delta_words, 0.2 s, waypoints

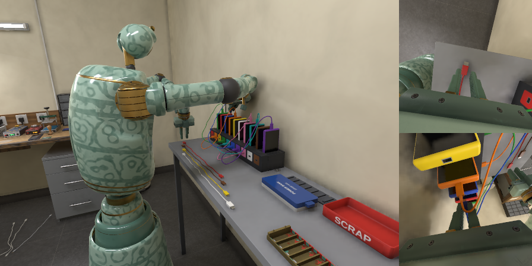R 168 201 1205, -26 67 69, -94 0 -35, 11. L -105 362 1260, -6 98 19, 95 0 32, 21. Base. Camera 406, -1 26 96, 100 4 0

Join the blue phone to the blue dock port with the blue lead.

R left 1 down 8 tipaway 0 close 11 L right 0 B500500500
